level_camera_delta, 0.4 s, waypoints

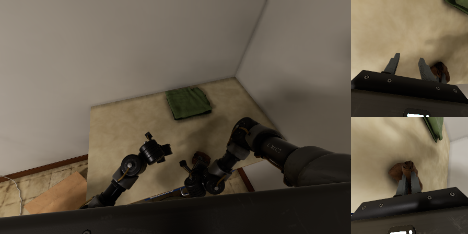R 130 775 259, 24 62 75, 40 -76 50, 10. L -62 718 277, 13 93 35, 95 -22 22, 51. Base. Head -5 55. Camera 1629, 0 82 57, 100 0 0

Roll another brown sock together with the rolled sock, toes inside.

R497501497500500500497 L500500500 B500500500 E497499
